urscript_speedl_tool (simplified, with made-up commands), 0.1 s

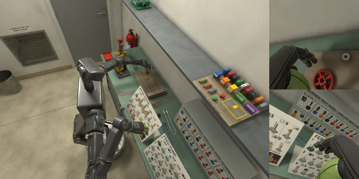R 54 908 344, 0 100 0, 98 1 19, 96, tips 15 -12 123, 21 106 124, 4 106 125, -13 107 122, -28 104 102. L 213 1242 1233, -2 100 1, -50 0 -86, 66, tips 15 -7 124, 24 -87 125, 6 -87 125, -10 -40 66, -21 -39 60. Base. Camera 2114, 3 80 60, 100 -4 0

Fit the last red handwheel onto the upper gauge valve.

right: speedl(in_tool([0.000, 0.000, 0.000, 0.00, 0.00, 0.00]), a=5)
right: rq_move(0)
right: set_thumb([0.000, 0.000, 0.000])
right: set_index([0.000, 0.000, 0.000])
right: set_middle([0.000, 0.000, 0.000])
right: set_ring([0.000, 0.000, 0.000])
right: set_little([0.000, 0.000, 0.000])
left: speedl(in_tool([0.006, -0.006, 0.064, 0.00, 0.00, 0.00]), a=5)
left: rq_move(80)
left: set_thumb([0.000, 0.000, 0.000])
left: set_index([0.000, 0.000, 0.000])
left: set_middle([0.000, 0.000, 0.000])
left: set_ring([0.000, 0.000, 0.000])
left: set_little([0.000, 0.000, 0.000])
set_base([0.000, 0.000, 0.00])
